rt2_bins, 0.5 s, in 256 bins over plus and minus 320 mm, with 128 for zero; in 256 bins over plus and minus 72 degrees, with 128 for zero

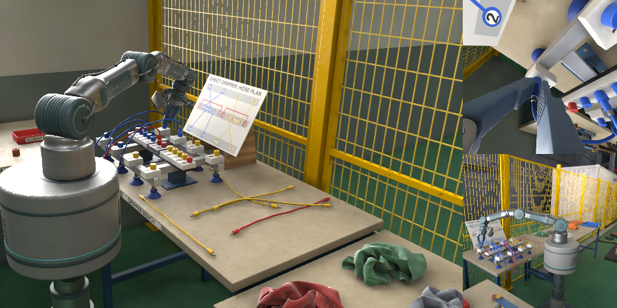R 544 584 996, -26 31 -91, -84 -55 5, 11. Base. Camera -146 -1366 1599, 44 83 -34, 89 -46 4

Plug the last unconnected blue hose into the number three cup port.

0 128 128 129 128 128 128 182 128 128 128
